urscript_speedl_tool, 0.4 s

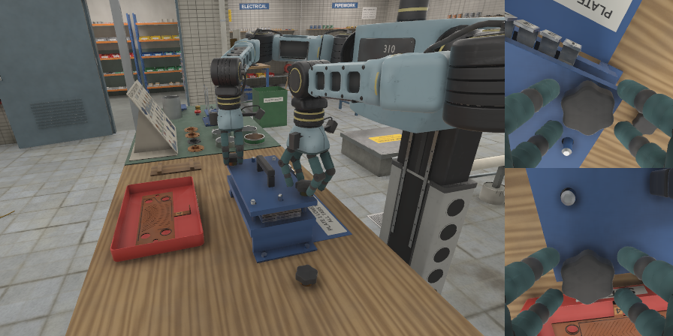R -64 298 748, 0 100 0, 12 0 -99, 42, tips 19 -29 131, 19 29 131, -19 28 131, -19 -29 131. L 107 297 570, 0 100 -1, 64 0 -77, 41, tips 19 28 131, 19 -29 131, -19 -29 131, -19 29 130. Base. Camera 1291, -1 41 91, 100 3 0

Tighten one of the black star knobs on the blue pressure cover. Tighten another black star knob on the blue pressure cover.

speedl(in_tool([0.002, 0.000, 0.000, 0.00, 0.00, -2.19]), a=5) # right
rq_move(160) # right
set_thumb([0.000, 0.000, 0.000]) # right
set_index([0.000, 0.000, 0.000]) # right
set_middle([0.000, 0.000, 0.000]) # right
set_ring([0.000, 0.000, 0.000]) # right
speedl(in_tool([-0.001, 0.001, -0.001, -0.02, 0.01, -2.23]), a=5) # left
rq_move(162) # left
set_thumb([0.000, 0.000, 0.000]) # left
set_index([0.000, 0.000, 0.000]) # left
set_middle([0.000, 0.000, 0.000]) # left
set_ring([0.000, 0.000, 0.000]) # left
set_base([0.000, 0.000, 0.000])
